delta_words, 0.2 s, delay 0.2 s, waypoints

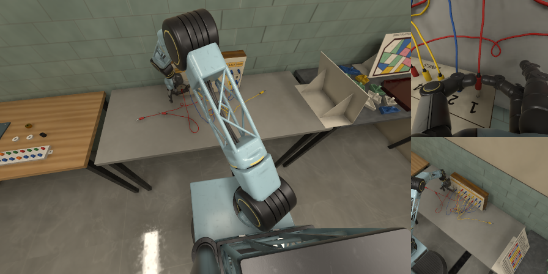R -160 708 802, 27 94 21, -94 30 -17, 7, tips 0 -18 157, 30 94 177, 0 13 159, -30 95 176. Base. Camera 782, 0 85 53, 100 0 0

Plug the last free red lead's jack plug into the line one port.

R left 4 up 4 away 8 tipaway 2 ccw 1 tipleft 1 close 7t500511494i500501500m500481489 B500500500
